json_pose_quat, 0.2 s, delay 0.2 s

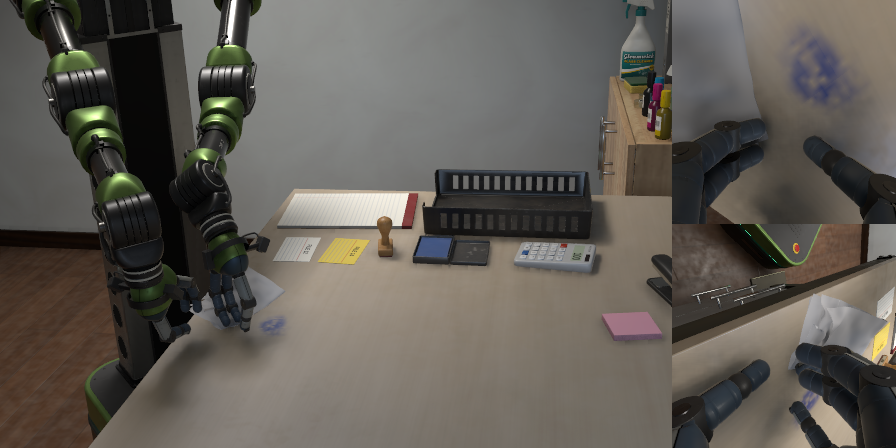R 685 -232 46, -39 56 -73, -46 56 68, 21, tips 0 -20 145, 12 18 146, -12 18 147. L 702 -149 22, 12 0 -99, 99 5 12, 30, tips 0 24 145, 12 -23 147, -12 -23 147. Camera 1964 -700 714, -80 48 -36, 53 84 -6
{"right": {"position": [0.685, -0.232, 0.046], "rotation": [0.099, 0.304, -0.878, -0.355], "gripper": 0.021, "thumb": [0.000, -0.020, 0.145], "index": [0.012, 0.018, 0.146], "middle": [-0.012, 0.018, 0.147]}, "left": {"position": [0.702, -0.149, 0.022], "rotation": [0.042, 0.687, 0.724, 0.043], "gripper": 0.030, "thumb": [0.000, 0.024, 0.145], "index": [0.012, -0.023, 0.147], "middle": [-0.012, -0.023, 0.147]}}

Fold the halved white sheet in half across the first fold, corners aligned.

{"right": {"gripper": 0.020, "thumb": [0.000, -0.019, 0.145]}, "left": {"position": [0.702, -0.148, 0.021], "thumb": [0.000, 0.025, 0.146], "index": [0.012, -0.023, 0.146], "middle": [-0.012, -0.023, 0.146]}}
